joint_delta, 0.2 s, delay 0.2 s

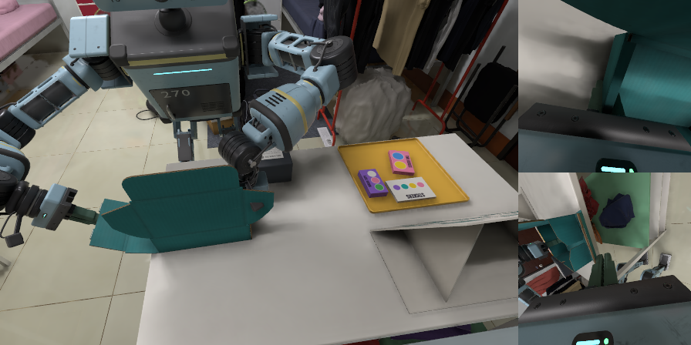R joints 92 52 -54 91 111 -76 30, 551 -217 54, -1 72 -70, 0 -70 -72, 2. L joints 137 27 -114 92 102 -72 62, 550 139 16, 0 0 -100, 2 -100 0, 9. Torso joints 320. Base. Camera 960 132 586, -69 7 -72, 13 99 -3

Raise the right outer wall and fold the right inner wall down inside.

R485482521507562544494569 L499498498500496500501491 B500500500
